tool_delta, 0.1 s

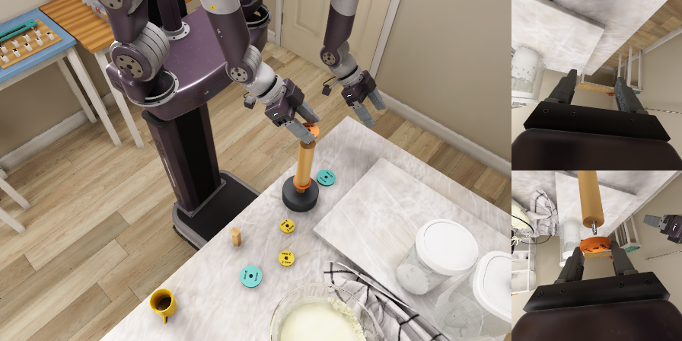R 116 655 573, 68 71 -19, 26 0 96, 50. L 335 788 739, 60 71 -38, 54 0 84, 70. Base. Camera 981, -2 82 57, 100 2 0

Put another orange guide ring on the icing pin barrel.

R500503500499499500490 L500500500 B500500500
